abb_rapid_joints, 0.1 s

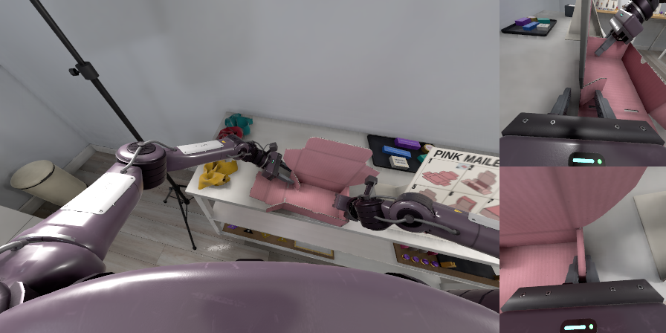R joints 88 92 -127 132 -29 -48 -57, 383 -351 25, 52 -18 -84, -32 -95 1, 10. L joints 69 8 -104 56 -22 45 -132, 491 -172 32, -27 -86 -42, -95 30 0, 44. Torso joints 691. Base. Head 0 54. Camera 127 -1 612, 58 0 -81, 0 -100 0
T_ROB_R: MoveAbsJ [88.4,92.4,-127.0,132.3,-29.0,-48.2,-57.4], vmax, fine, tool0;
T_ROB_R: g_MoveTo 9.5;
T_ROB_L: MoveAbsJ [69.4,7.7,-104.5,56.4,-22.0,44.6,-132.2], vmax, fine, tool0;
T_ROB_L: g_MoveTo 43.8;
Set_torso [691.0];
Set_base [0.0,0.0,0.0];
Set_head [0.0,54.4];

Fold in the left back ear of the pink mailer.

T_ROB_R: MoveAbsJ [87.4,92.2,-128.0,132.1,-24.4,-49.4,-60.8], vmax, fine, tool0;
T_ROB_R: g_MoveTo 8.2;
T_ROB_L: MoveAbsJ [69.0,7.7,-104.1,56.5,-21.5,44.3,-132.3], vmax, fine, tool0;
